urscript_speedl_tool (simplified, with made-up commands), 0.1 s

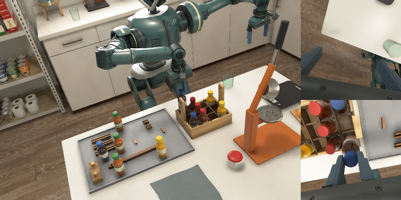R 28 775 1053, 0 100 0, -93 0 -37, 26. L 479 722 1380, 0 100 0, -86 0 -51, 110. Base. Camera 1720, -9 61 79, 99 15 0

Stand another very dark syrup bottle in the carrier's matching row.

right: speedl(in_tool([0.003, -0.014, 0.012, 0.00, 0.00, 0.00]), a=5)
right: rq_move(255)
left: speedl(in_tool([0.000, 0.000, 0.000, 0.00, 0.00, 0.00]), a=5)
left: rq_move(0)
set_base([0.000, 0.000, 0.00])
